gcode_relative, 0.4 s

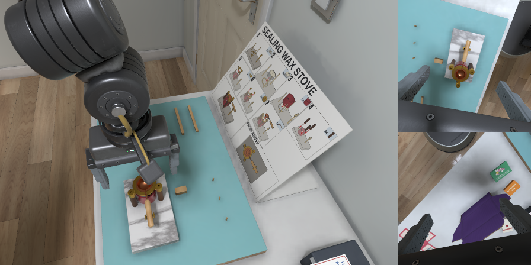R 451 -125 362, 0 0 -100, 36 93 0, 110. L 446 264 239, 0 -1 -100, -98 -18 0, 110. Base. Camera 512 15 663, 9 62 -78, 100 -9 4

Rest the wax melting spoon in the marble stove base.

M2
